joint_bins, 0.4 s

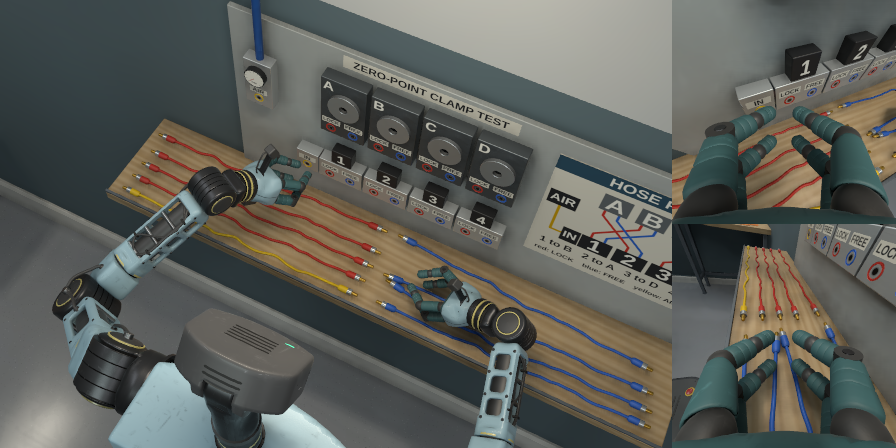R joints 27 23 -18 78 89 -70 11, 564 -90 55, 23 89 -40, 97 -19 14, 17, tips 19 -17 131, 19 16 131, -19 16 131, -19 -16 131. L joints 28 43 -20 108 49 -58 95, 620 216 164, 76 -36 -54, -43 -90 0, 16, tips 19 16 131, 19 -16 131, -19 -16 131, -19 17 131. Torso joints 711. Base. Camera -235 -261 1559, 48 22 -85, 44 -90 2

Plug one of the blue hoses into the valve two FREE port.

124 123 125 125 124 135 118 37 128 128 128 128 128 128 128 128 128 128 128 128 128 128 128 128 128 128 128 39 128 128 128 128 128 128 128 128 128 128 128 128 128 128 128 128
